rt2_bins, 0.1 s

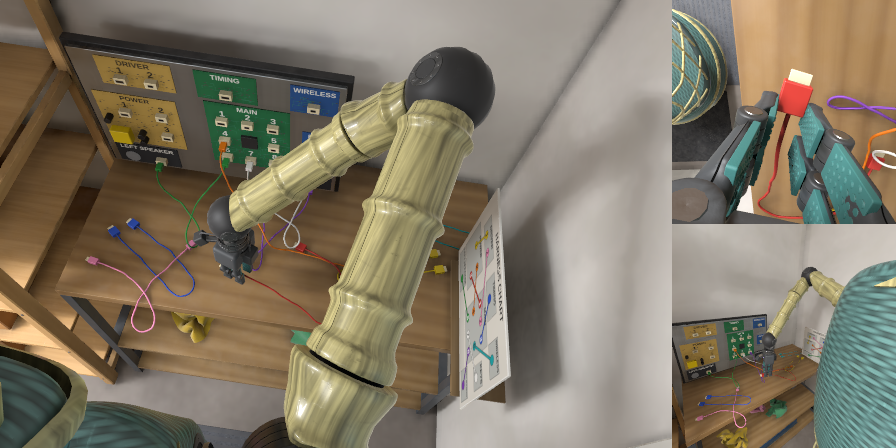R 556 -179 903, 2 2 -100, 79 -61 0, 21. Camera 33 -214 1954, 49 -17 -85, -21 -98 8

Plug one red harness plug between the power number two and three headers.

0 138 145 136 128 128 110 255
